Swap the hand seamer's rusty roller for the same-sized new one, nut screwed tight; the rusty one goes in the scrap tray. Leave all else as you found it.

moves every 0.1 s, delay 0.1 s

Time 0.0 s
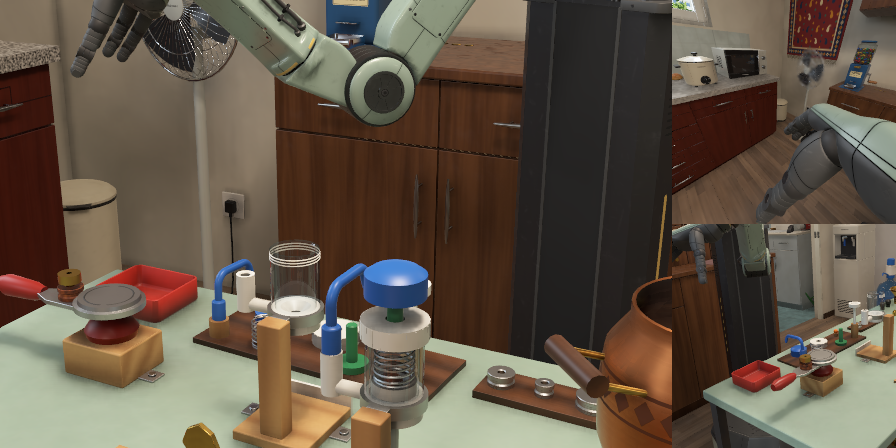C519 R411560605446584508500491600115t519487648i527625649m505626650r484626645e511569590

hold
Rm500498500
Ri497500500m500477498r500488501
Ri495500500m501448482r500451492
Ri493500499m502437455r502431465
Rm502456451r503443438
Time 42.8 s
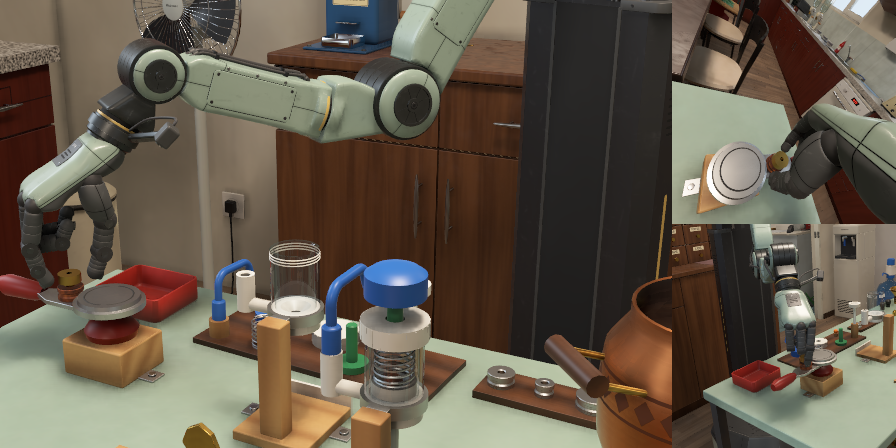C519 R418613529500600500409500459023t520527649i520585650m508553590r486549580e519572583

R500500500500505501500
R500500500500504501500
R500500500500504500500
R500500500500504500500
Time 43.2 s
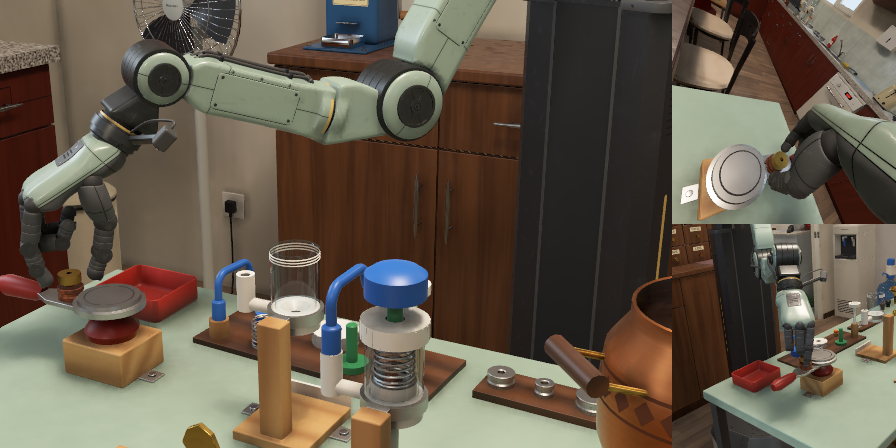C519 R418613529500600500406500465023t520527649i520585650m508553590r486549580e520572583

R500500500500504500500
R501500500500505500500
R500500500500504500500
R500500500500503500500
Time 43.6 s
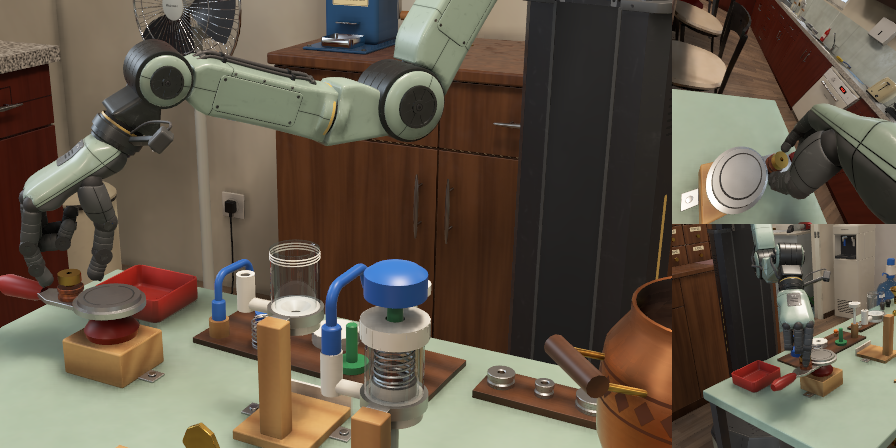C519 R418613529500600500404500472023t520527649i520585650m508553590r486549580e520572582

R500500500500503500500
hold
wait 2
R500501501
hold
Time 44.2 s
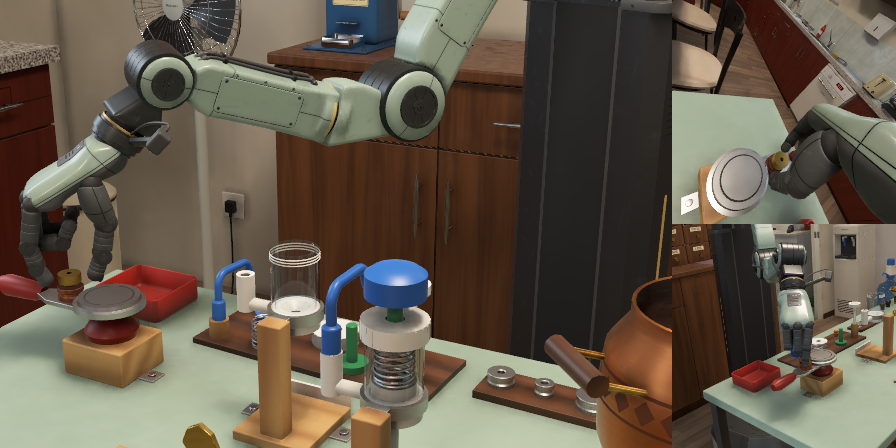C519 R418613529500600500403500475023t520527649i520585650m508553590r486549580e520572582

hold
hold
Rt500504500i500496500
Rt500506500i501494500
Ri501494500
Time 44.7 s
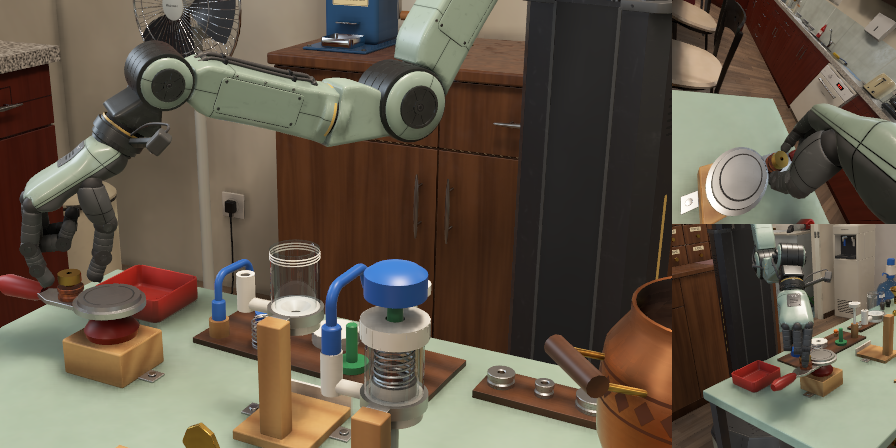C519 R418613529500600500403500475020t520529649i520583650m508553590r486549580e520572582

Rt500504500i501494500
Rt500504500i500494500
Rt500504500i500499500
Rt500504500
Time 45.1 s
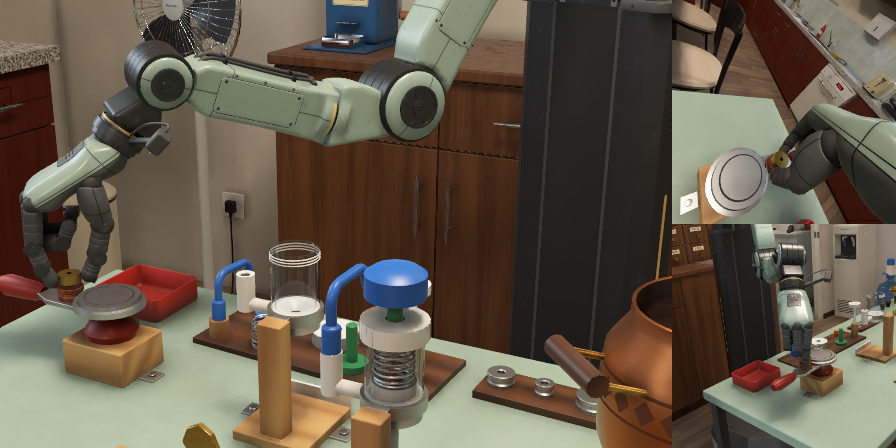C519 R418613529500600500403500475012t520534649i521578651m508553590r486549580e520572582

R501500500t500507498i501488497m500500499
Rt502524492i504471490m500500496r500500497
Rt504539483i508457479r500500496
Rt506543480i510454476m500500496
Ri510454476m500500496r500500497
Rm500500496r500500497
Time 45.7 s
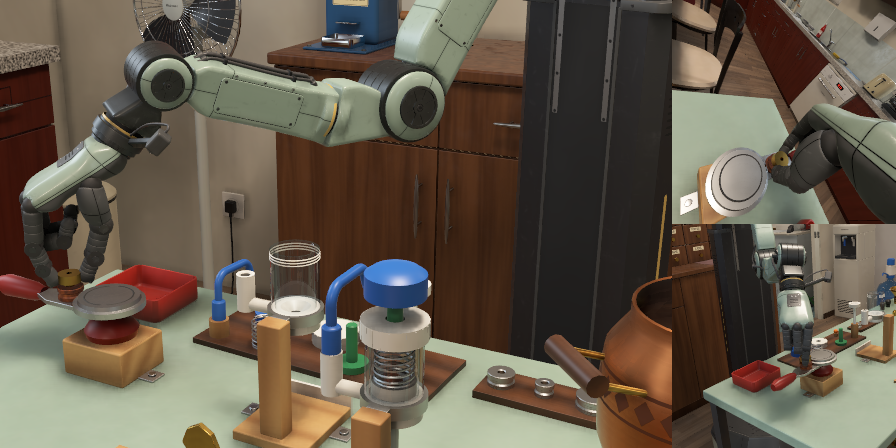C519 R418613529500600500403500475008t519537648i521576650m508553586r486549576e520572582

Rm500500496r500500497
Rm500500496r500501497
R501500500500497500500m500500496r500501497
R501500499500491500500
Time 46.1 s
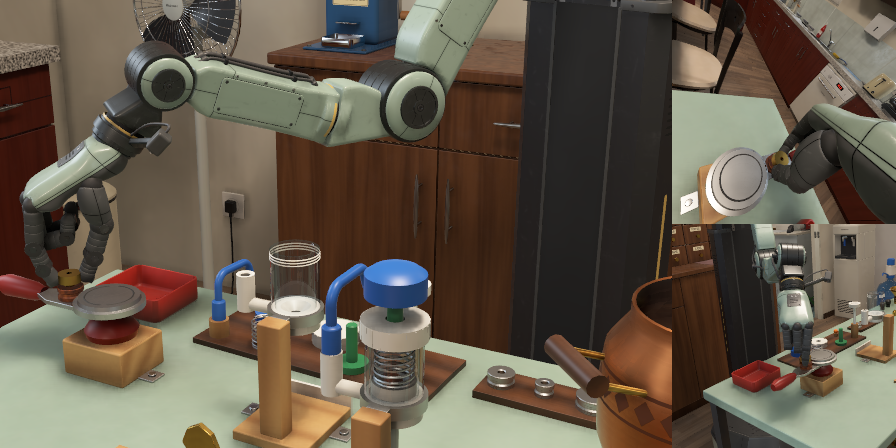C519 R418613529500600500403499475008t520538648i521576650m508553580r486549572e521572582

R501500498500487499500m500501497r500501497
R501499498500486499500
R501500498500489500500
Rt502542480m500500499r500501499
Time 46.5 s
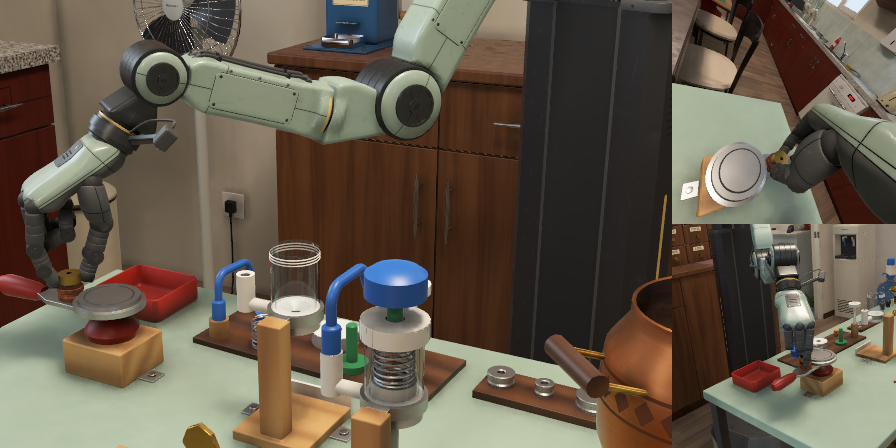C519 R418613529500600500409500459008t523538648i521576650m508554577r486550569e519572584

R502499497500498500500
hold
hold
R502500497499493500500
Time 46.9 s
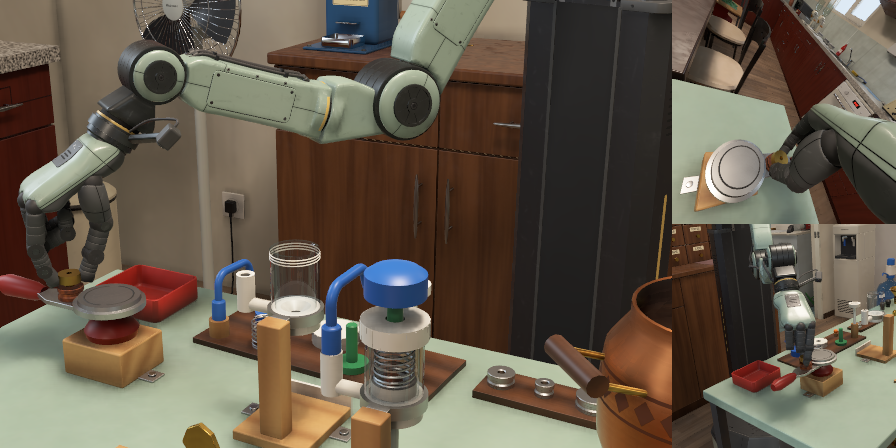C519 R418613529500600500410500456008t524538648i521576650m508554576r486551568e519572584

R502500496499488500500t500542480i510453475
R502499496500491499500
hold
R502500497
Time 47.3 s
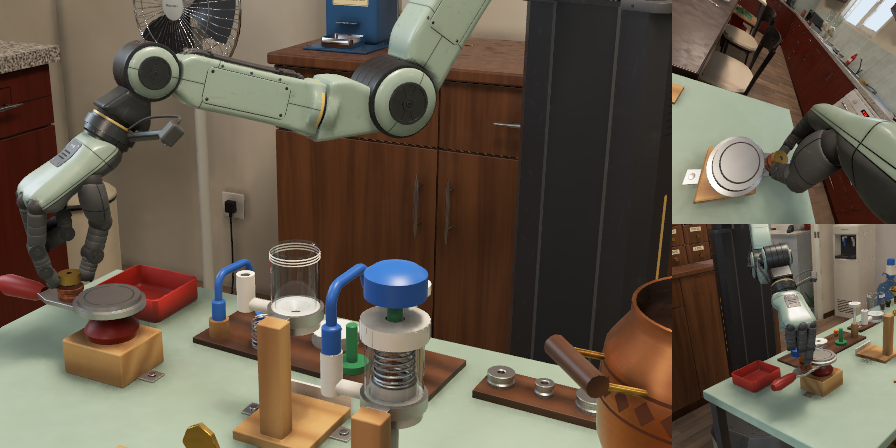C519 R418613529500600500415500447008t524538648i521576650m508554576r486551568e518572585

Rt498542480
R502500497500498500500
R502500497500494500500
R502500497499490500500
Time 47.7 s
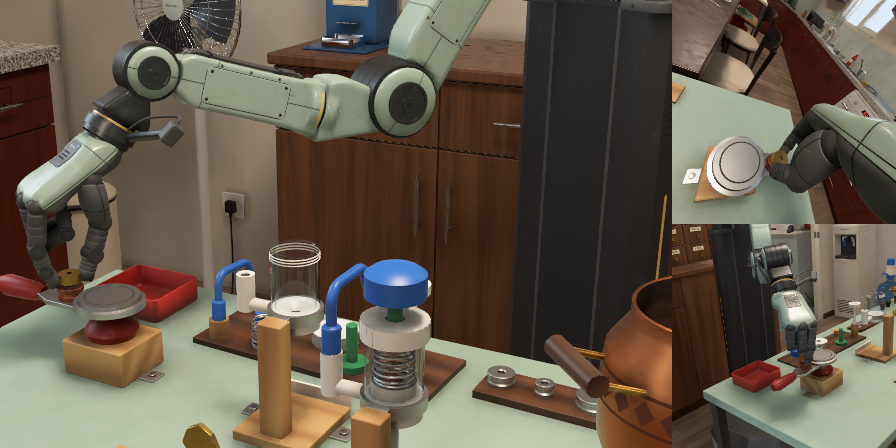C519 R418613529499600500416500445008t523538648i521577650m508554576r486551568e518571585

hold
R502499497500497499500
hold
hold
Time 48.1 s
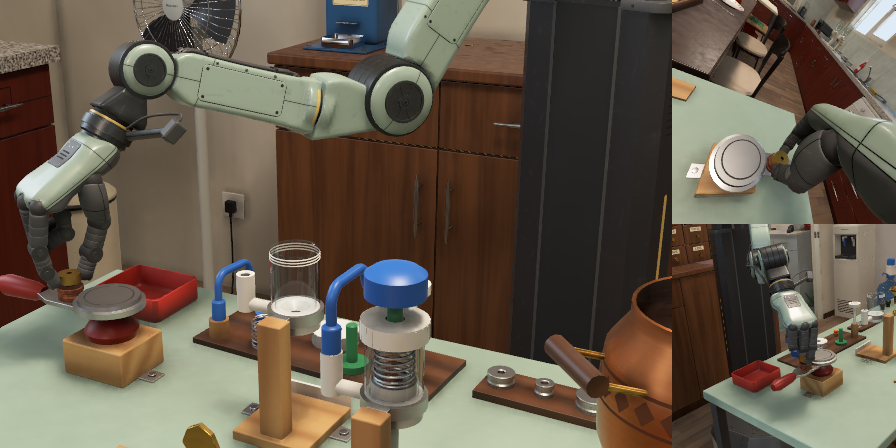C519 R418613529500600500420500439008t519538648i521577650m508554576r486551568e517571585

R500500500500500500500
hold
hold
hold
